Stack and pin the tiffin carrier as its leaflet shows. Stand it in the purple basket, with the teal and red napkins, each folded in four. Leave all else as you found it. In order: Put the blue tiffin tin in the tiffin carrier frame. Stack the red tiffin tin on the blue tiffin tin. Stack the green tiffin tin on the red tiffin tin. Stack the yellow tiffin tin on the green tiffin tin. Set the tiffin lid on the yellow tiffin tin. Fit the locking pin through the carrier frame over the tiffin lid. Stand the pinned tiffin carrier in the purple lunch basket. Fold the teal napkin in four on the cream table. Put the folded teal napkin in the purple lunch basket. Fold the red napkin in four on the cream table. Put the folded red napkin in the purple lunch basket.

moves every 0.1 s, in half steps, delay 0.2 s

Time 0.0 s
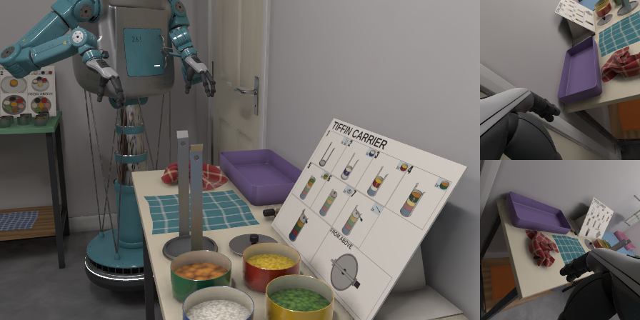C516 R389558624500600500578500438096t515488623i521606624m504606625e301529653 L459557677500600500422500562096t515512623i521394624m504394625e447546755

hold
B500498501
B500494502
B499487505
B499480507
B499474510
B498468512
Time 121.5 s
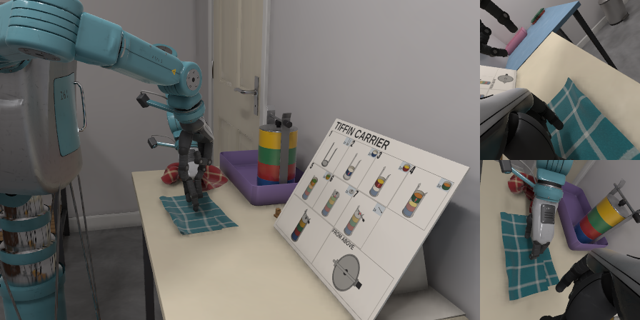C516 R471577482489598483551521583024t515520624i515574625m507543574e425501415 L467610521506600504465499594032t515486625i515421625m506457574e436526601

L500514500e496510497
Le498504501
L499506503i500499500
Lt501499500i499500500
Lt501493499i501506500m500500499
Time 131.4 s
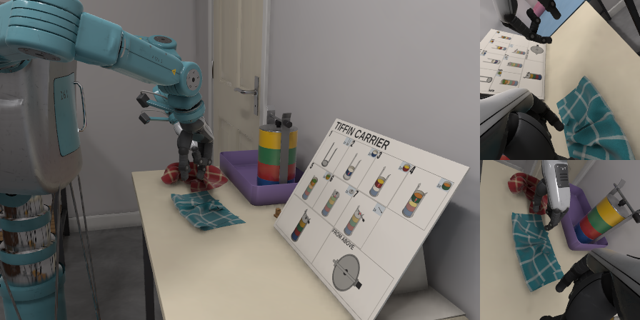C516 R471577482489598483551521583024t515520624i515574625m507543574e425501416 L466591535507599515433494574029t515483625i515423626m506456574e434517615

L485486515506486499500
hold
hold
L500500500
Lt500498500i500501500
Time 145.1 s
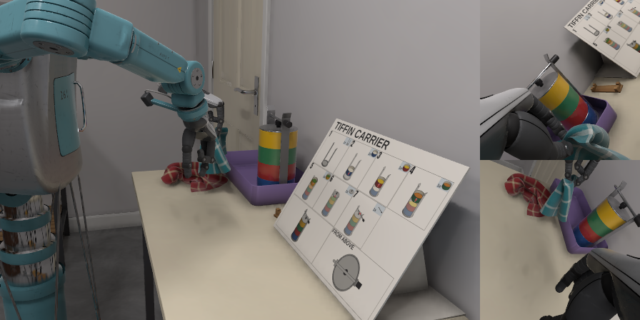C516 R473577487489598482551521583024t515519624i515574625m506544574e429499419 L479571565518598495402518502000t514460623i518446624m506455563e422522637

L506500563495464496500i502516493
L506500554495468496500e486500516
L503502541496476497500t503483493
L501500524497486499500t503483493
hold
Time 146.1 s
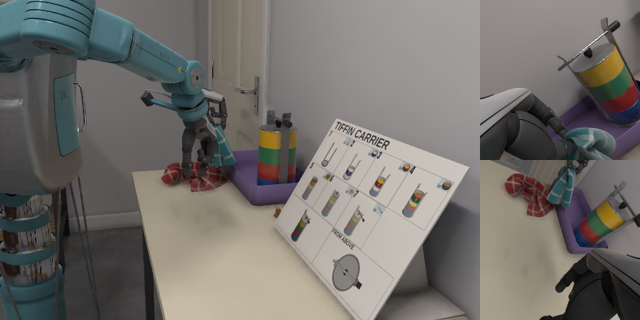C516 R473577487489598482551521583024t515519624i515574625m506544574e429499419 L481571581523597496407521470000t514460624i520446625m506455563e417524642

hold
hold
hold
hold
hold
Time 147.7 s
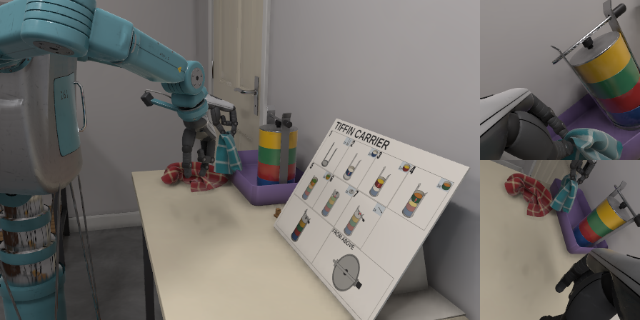C516 R473577487489598482551521583024t515519624i515574625m506544574e429499419 L491579584523597497407521470000t514460624i520446625m506455563e418527640

L554544517
L553542515
L551542516
L551542516
L553540515e519512463
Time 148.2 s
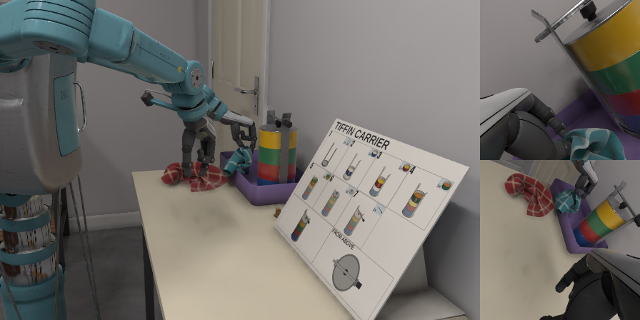C516 R473577487489598482551521583024t515519624i515574625m506544574e429499419 L506591588523597497407521470000t514460624i520446625m506455563e422532633

L549540515e520510460
L545538513
L541538513
L538538512
L534534509
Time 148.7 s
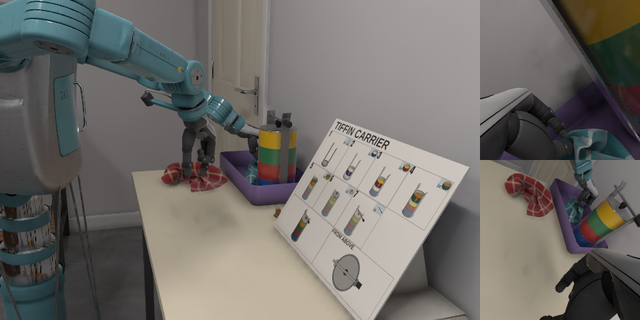C516 R473577487489598482551521583024t515519624i515574625m506544574e429499419 L519602592523597497407521470000t514460624i520446625m506455563e426536623

L528528506500500500500
L516514505
hold
hold
hold
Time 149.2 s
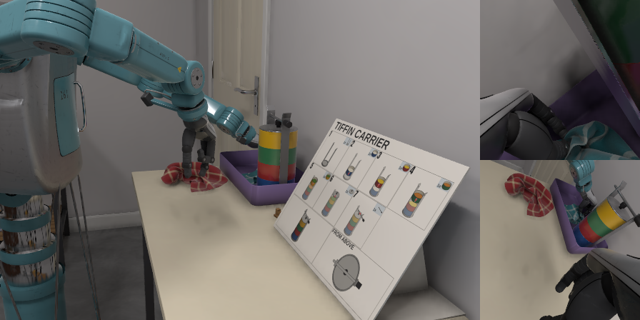C516 R473577487489598482551521583024t515519624i515574625m506544574e429499419 L527609594522597496407520470000t514460624i520446625m506455563e429540611

hold
Lt503484494i500515494
L500502500t502494497i498507497m500501503
Lt501508500i497493500m500502507
Lt501516501i496485501m500500508
Lt501517501i497482501m500500508
Li498489501
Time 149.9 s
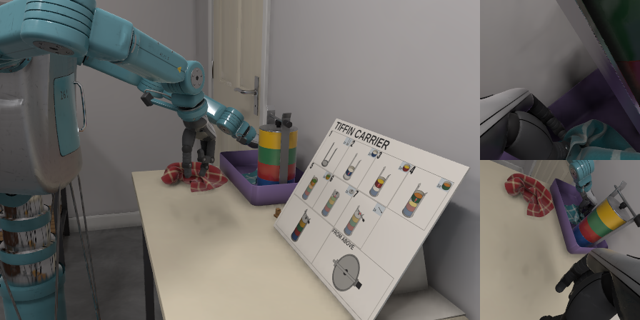C516 R473577487489598482551521583024t515519624i515574625m506544574e429499419 L527610594523597497407521470000t514463623i517443624m506457568e429540611

Lt500504500i500496500
hold
L500494500i500501500
L502478499
L500464500
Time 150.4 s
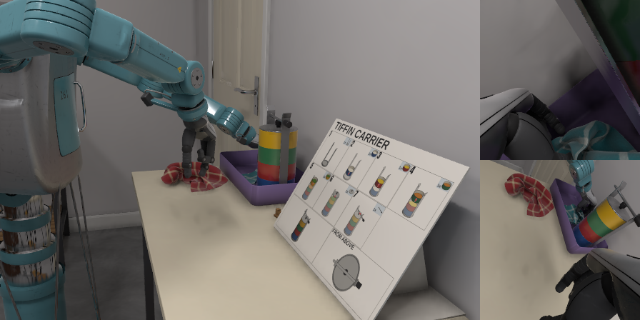C516 R473577487489598482551521583024t515519624i515574625m506544574e429499419 L527610594523597497407521470019t515477624i515429625m507457574e429540611

L496456500
L485450497t500501500i500499500
L466442491e488468558
L450438486t500502500i500498500e482466566
L443438482t500501500i500499500e479470559
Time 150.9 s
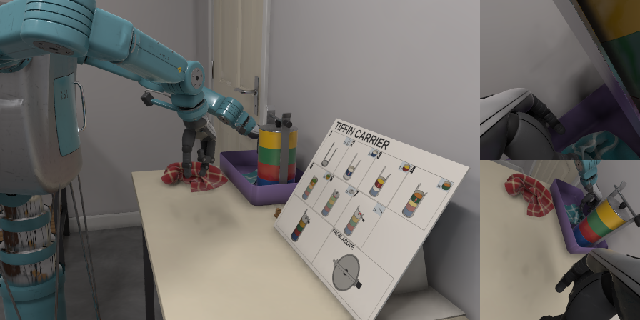C516 R473577487489598482551521583024t515519624i515574625m506544574e429499419 L526600594523597497407521470019t515477624i515430626m507457574e429535618

L447446485t500501500e481474546
L460458489e487478532
L476474492
L488490495
hold
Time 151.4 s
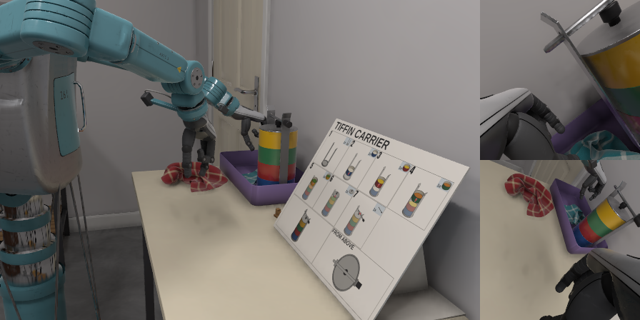C516 R472577487489598482551521583024t515519624i515574625m506544574e429499419 L512584590523597497407521470021t515478624i515428626m507457574e424527632

hold
hold
L503512505502514499500t500499500i500501500
L503524510504528498500t501495499i501506499m500500499
L501532515505534497500t500498500i500503500m499500500
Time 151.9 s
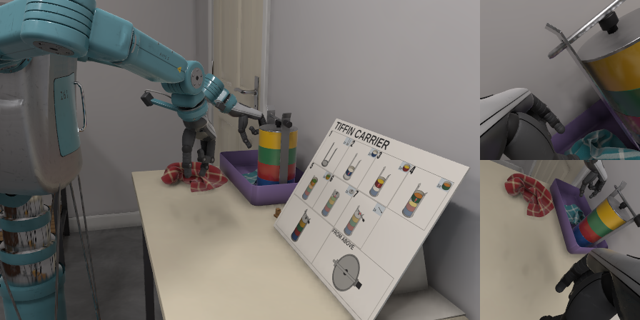C516 R473577487489598482551521583024t515519624i515574625m506544574e429499419 L511584589523597496406521471021t515478624i515428626m507457574e424527633

L502534517505534497500t500498500i500502500
L501534515506536499500t500493499i500507499m500500499
L502534517506536499500t500497500i500504500m500500501
L502534517505536497500t500497500i500504500e500490504
L503534514505536497500t500499501i500503501m500500501
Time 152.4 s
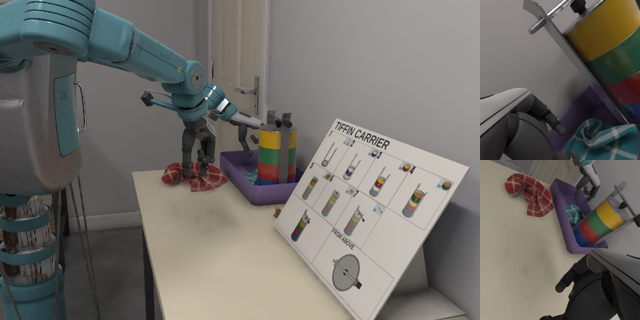C516 R473577487489598482551521583024t515519624i515574625m506544574e429499419 L512594594523597494403523507011t515472623i516436625m506457573e420529637

L504536512505530497500t500498501i500503500
L504538507504524498500t500497500
L504540503i500504499
L508536498500504500500t501492498i501509498m500500498
L510534493t500499500i500501500m500499500
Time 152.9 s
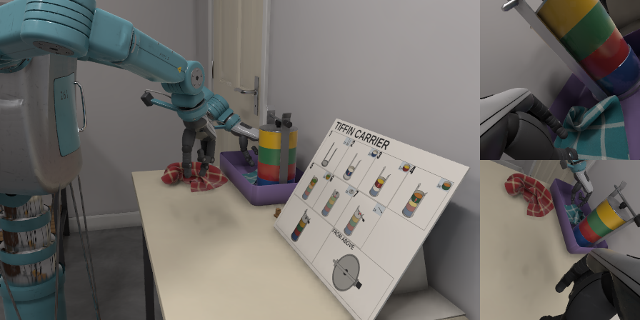C516 R473577487489598482551521583024t515519624i515574625m506544574e429499419 L513603597523597493408524530007t515470624i516439625m506457574e422527635

L514528488t500494499i500505499m500500499
L518518484t499502501i499495501m500500501
L523506479
L526500477
L526500477
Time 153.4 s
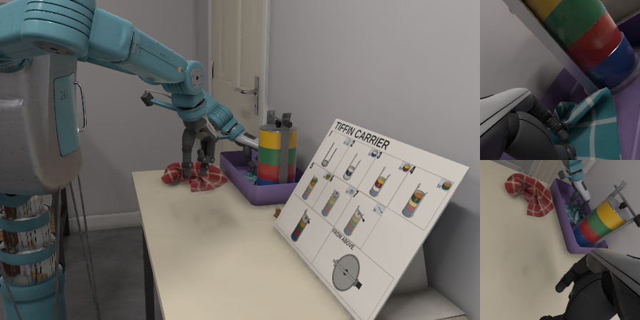C516 R473577487489598482551521583024t515519624i515574625m506544574e429499419 L516610593523597492408524531001t515466624i516442625m506456574e426530627

L526502477
L528500476
L529496478i500499500
L529496478
Re500500500 L526500477e498538454
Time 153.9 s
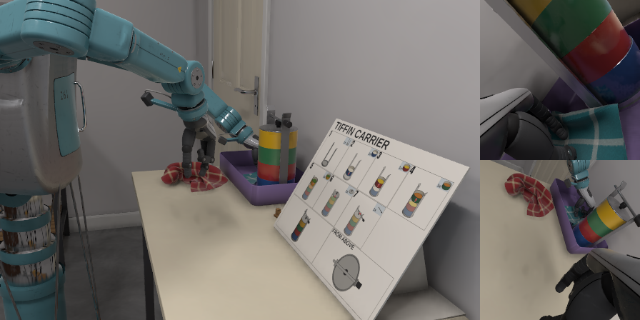C516 R473577487489598482551521583024t515519624i515574625m506544574e429499419 L523610587523597492408525531005t515467624i516440625m506456574e434527612

L527502479e487558441
L518482486e490524464
L500478496t500501500i499499500e505480509
L499452507500496500500e511428542
L486446512501494502500t500502500i500498500
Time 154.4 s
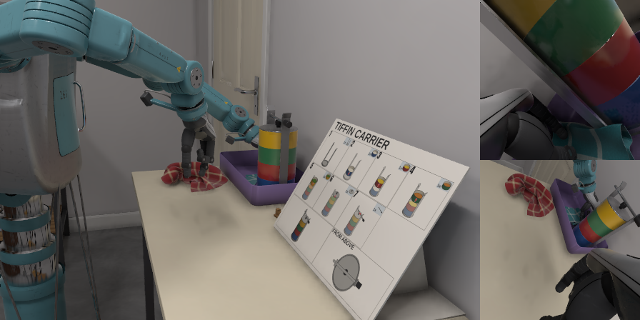C516 R473577487489598482551521583024t515519624i515574625m506544574e429499419 L529606582523597492408524531005t515468624i516439625m506456574e435530602

L469446514501486502500t500505500i499495500
L457450518500476504500i500495500
L448454521499470507500i500495500e487416545
L442452523502468508500t500505500i500494500e480428549
L443454521502470508500i500496500e477442546
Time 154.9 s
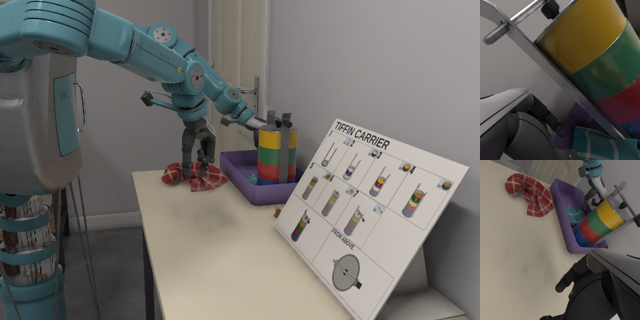C516 R473577487489598482551521583024t515519624i515574625m506544574e429499419 L521592587522597496404522515013t515473624i515434625m506456574e435506615

L456464516502476508500t501505500i500495500e480464535
L473478509501484506500e487484523
L488492504t500502500e494494510
Le500498500
hold
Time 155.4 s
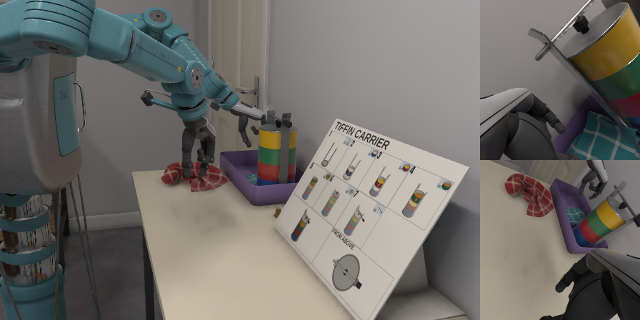C516 R473577487489598482551521583024t515519624i515574625m506544574e429499419 L511584590518598501402518498021t515478624i516428625m506456574e430498623

hold
L501516506497488504500t500501500i500499500e504516498
L501532515497476508500t500503500i500498500e505532497
L501542520497470511500e508542494
L503542519497468511500t500503500i499498500e507546492
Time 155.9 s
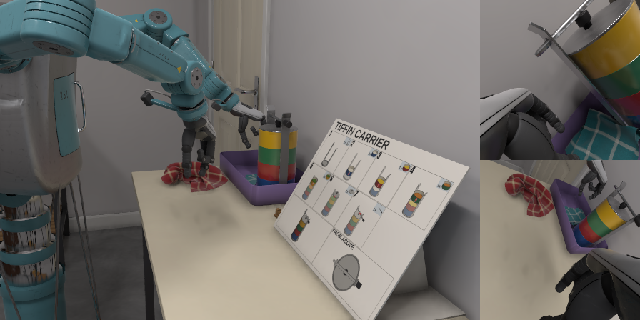C516 R472577487489598482551521583024t515519624i515574625m506544574e429499419 L511586591516599501402516492022t515479624i516427625m506456574e431499623

L501544520497468511500e508550489
L502544521498468510500t500502500i500498500e506550486
L502544521498466510500e503554485
L501544520497468511500t500502500i500498500e503552480
L501542515497476508500i500499500e506542477
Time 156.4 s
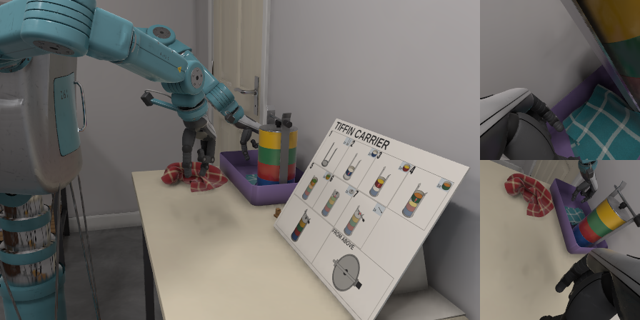C516 R473577487489598482551521583024t515519624i515574625m506544574e429499419 L511599597504600501409504460027t515482624i515424625m506456574e433514620

L500534509500484504500
L500532504
L501530502500498500500
L501528502
L500524500t500497500i500502500
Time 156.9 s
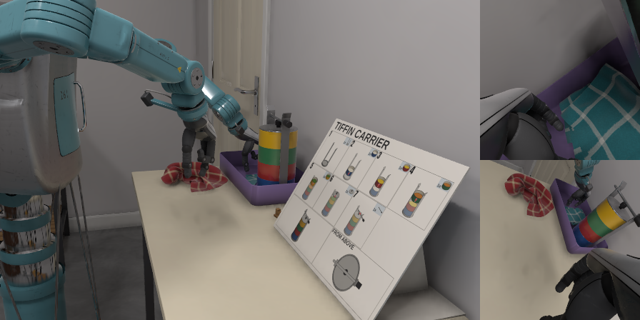C516 R473577487489598482551521583024t515519624i515574625m506544574e429499419 L511608600499600500415499448029t515484624i515423625m506456574e433522616

L496514497500496500500
L495504498500492500500t501491499i501508499m500500498
L492504497500490500500t500496500i500504500m500500501
L492504497500490500500t500496500i500504500m500500501
L492502497500488500500t500498501i499502501m500500501
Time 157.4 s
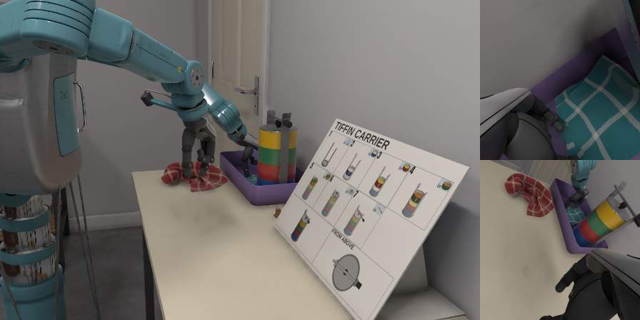C516 R473577487489598482551521583024t515519624i515574625m506544574e429499419 L510611599499600500417500444020t515477624i516428625m506456573e433525613

L492502497500486500500t500497500i499503500
L492504497500484500500t500496500i500504500
L490504498500482500500t500496500i500505500
L490504498500478500500t500496500
L492504497500476500500t500497500i500505500
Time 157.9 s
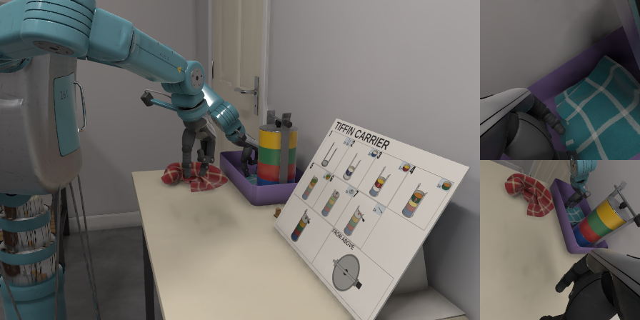C516 R473577487489598482551521583024t515519624i515574625m506544574e429499419 L508611599500600500426500433013t515472624i515432625m506457574e434526612

L495504498501482502500t500497500i500505500
L496500497t501494498i501507498m500500499
L499486498t501486496i502514496m500500497
L500466500500502500500t501484495i502516495m500500498
L499454498499510498500t500492498i501507498
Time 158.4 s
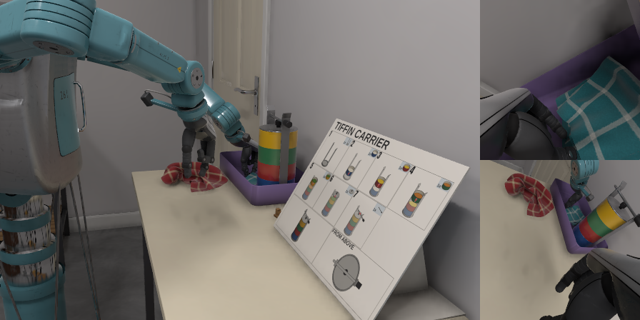C516 R473577487489598482551521583024t515519624i515574625m506544574e429499419 L507611598500600500434500425004t516467623i516439624m506457574e434527609

L500452496500520496500t500507502i499493502m500500501
L501456493503528494500t499513503i498487503m500500502
L500462491505534493500i498489503
L500466491505536493500t499510501i499491501
L500466491503536494500t500504500i500497500e488466533
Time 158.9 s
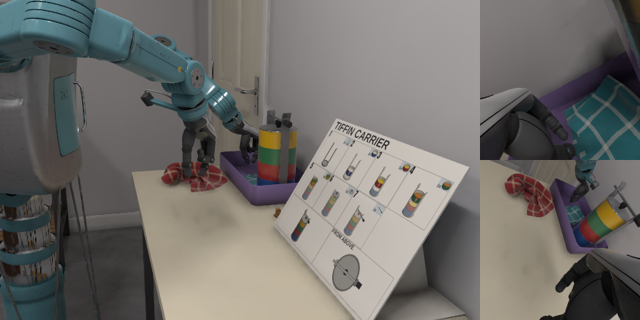C516 R473577487489598482551521583024t515519624i515574625m506544574e429499419 L507600597504600502423504436004t515467623i516439625m506457574e433518617

L500464491503536492500t500505500i500495500e487466532
L500464491503538492500t501502500i500498500
L500464491505538493500t501504500i500496500
L500466491505536493500t500503500
L500470491503532494500t500504500i500496500
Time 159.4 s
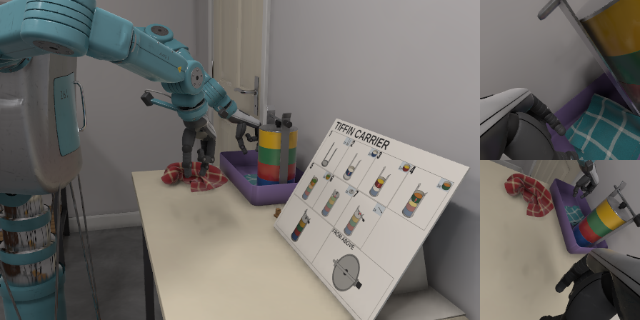C516 R473577487489598482551521583024t515519624i515574625m506544574e429499419 L507589595513599503405513470016t515475624i515431625m506457574e429509628

L499476494502526495500
L501484497501516497500
L500494500
hold
hold
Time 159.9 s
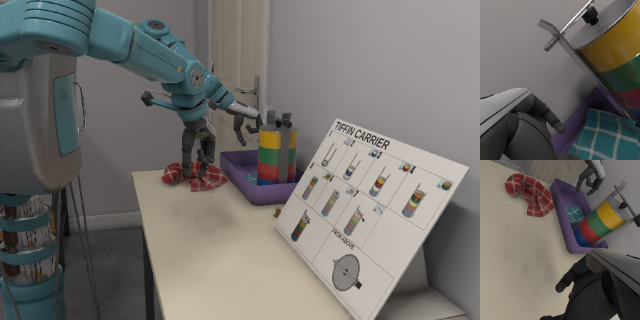C516 R473577487489598482551521583024t515519624i515574625m506544574e429499419 L507584593517598502402517489022t515479624i515428625m506457574e427506632

R496500522500502500500i500501500 L478498505499502503500
R491500548500504500500t500499500 L456496512499506507500t500501500i500499500e476496535
R484502574500504500500 L432494520499508512500
R483502592500506500500t500499500i500501500 L413492523499510516500t500502500i500498500
R481502602500508500500e550488578 L400490525500512518500
R479500606500508500500t500499500i500501500e548488583 L399490526501512520500t500502500e438490558
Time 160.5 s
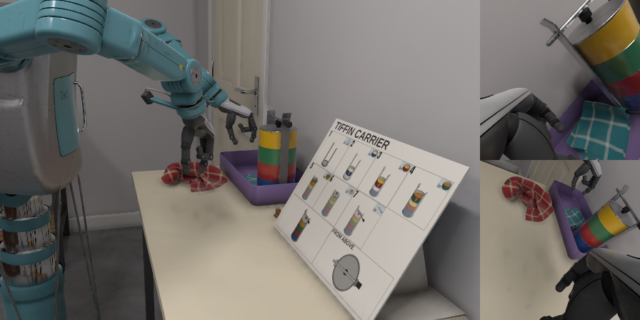C516 R470577499489598482554521582026t515519624i515575625m506544574e436498428 L496583596511599501401511494023t515479624i515427625m506457574e419503642

R479502606502508499500e543496586 L397490527501512520500
R481504605500510500500t500498500i500501500e538500589 L397492527500512521500t500502500i500499500
R481500607500510500500t500499500e531502594 L399488526500512521500e423498552
R479502606502508499500t500499500i500501500e525506595 L397490527500512521500i500498500e419516547
R479502602502506499500t500499500e517508593 L401492527501512520500e420516542
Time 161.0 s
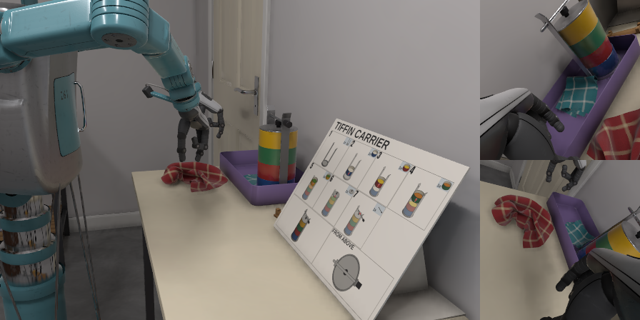C516 R466577524487598483559521578027t515518624i515576625m506544574e446496447 L471580603497600502400497504026t515481624i515425625m506457574e405501654

R483502592502506499500e512510587 L410492522500512518500t500501500e425508530
R487500570500506500500e505506565 L431494516500508513500
R490500546500504500500e501502545 L454496511501506511500
R496500522 L476500506
hold
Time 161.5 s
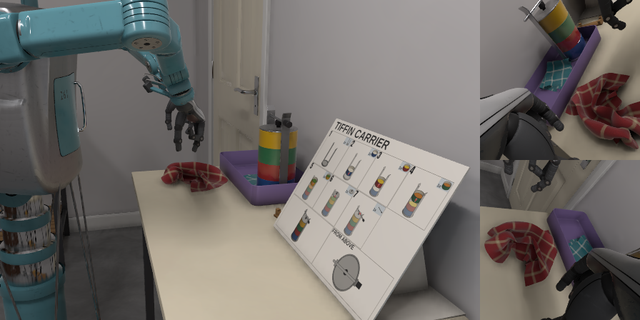C516 R461578551486598484564522573029t515517624i515577625m506544574e450498473 L446578609482598503403481514028t515483624i515423625m506457574e384504664

hold
R500500500
R501502502502500499500i499501500 L501502497
R503514510510496493500 L502510486499496498500
R507528517517490489500t500499500i500501500 L502522470499490494500
